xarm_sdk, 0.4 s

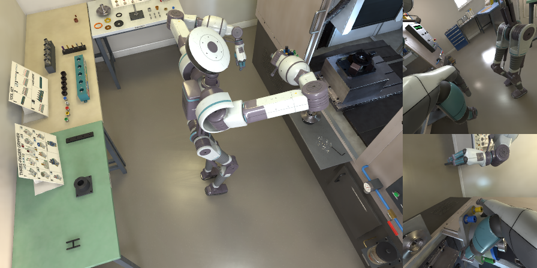R 605 185 371, 75 2 -66, -15 98 -13, 112, tips 23 14 156, 38 178 119, 2 116 153. L 369 420 198, 1 1 -100, -6 100 1, 19, tips 22 -31 153, 23 -85 155, 9 -55 93. Base. Camera -292 -1067 1805, 11 52 -84, 96 -28 -5
right.set_servo_cartesian([604.7, 184.6, 371.0, -168.7, 47.4, -163.1])
right.set_gripper_position(798)
right.move_thumb(23.2, 14.5, 155.5)
right.move_index(37.8, 177.6, 119.0)
right.move_middle(1.8, 115.6, 152.8)
left.set_servo_cartesian([368.8, 419.9, 197.7, 179.7, 0.8, -176.5])
left.set_gripper_position(136)
left.move_thumb(21.8, -30.5, 153.5)
left.move_index(22.6, -85.3, 154.6)
left.move_middle(8.7, -54.6, 92.6)
base.move(0.0, 0.0, 0.0)

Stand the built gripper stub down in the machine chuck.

right.set_servo_cartesian([603.0, 184.0, 376.2, -169.3, 47.4, -163.6])
right.set_gripper_position(690)
right.move_thumb(15.0, 25.9, 154.4)
right.move_index(37.7, 177.6, 118.9)
right.move_middle(1.2, 103.4, 151.8)
left.set_servo_cartesian([368.5, 419.3, 198.3, 179.7, 0.8, -176.5])
left.move_thumb(22.2, -30.9, 153.4)
left.move_index(22.4, -85.1, 154.5)
left.move_middle(8.6, -54.7, 92.9)
base.move(54.2, 0.0, -0.1)
